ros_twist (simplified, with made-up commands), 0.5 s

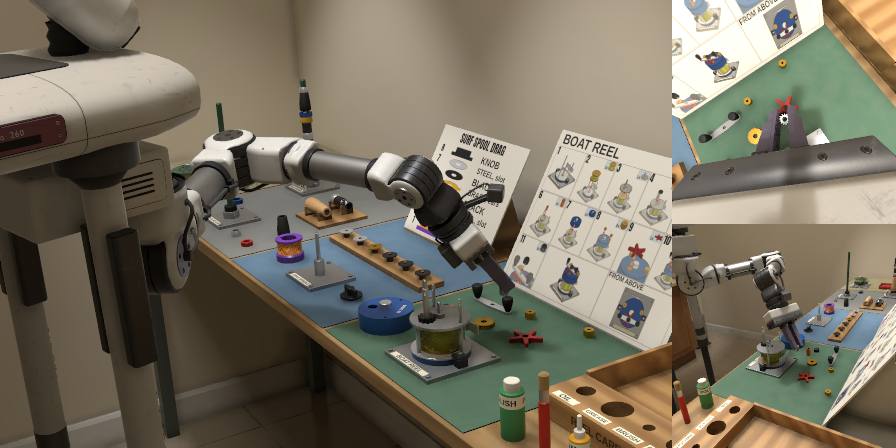R 742 -220 111, 49 -33 -80, -57 -82 0, 12. Camera -443 -1269 744, 60 74 -31, 76 -65 -8

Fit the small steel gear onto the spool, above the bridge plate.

twist: {linear: {x: -0.162, y: 0.073, z: 0.071}, angular: {x: 0.00, y: 0.00, z: 0.57}}
gripper: {position: 0.010}
